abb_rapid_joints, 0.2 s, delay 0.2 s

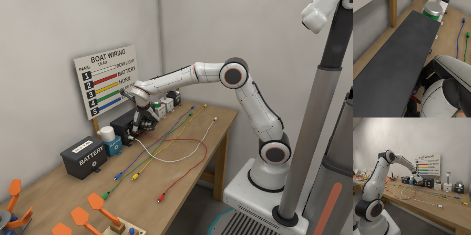R joints -22 26 85 -42 72 95, 703 199 851, 18 39 -91, 22 -91 -35, 2, tips 22 49 155, 26 81 158, 9 64 89, -15 61 79, -32 59 72. Torso joints 346. Base. Camera -109 814 1459, 58 -67 -46, -77 -64 -3
MoveAbsJ [-21.7,25.9,84.7,-41.7,71.8,94.9], vmax, fine, tool0;
g_MoveTo 2.1;
Set_thumb [22.0,49.3,155.0];
Set_index [26.3,81.2,157.5];
Set_middle [9.1,64.1,88.6];
Set_ring [-14.8,61.0,79.3];
Set_little [-31.7,59.3,71.9];
Set_torso [345.6];
Set_base [0.0,0.0,0.0];

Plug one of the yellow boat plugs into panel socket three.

MoveAbsJ [-21.8,25.8,84.8,-41.7,71.7,95.0], vmax, fine, tool0;
g_MoveTo 9.8;
Set_thumb [24.2,44.6,155.0];
Set_index [25.3,89.2,156.5];
Set_middle [9.1,62.9,101.5];
Set_ring [-13.7,55.3,87.8];
Set_little [-29.8,55.6,81.8];
Set_base [0.2,0.0,0.0];
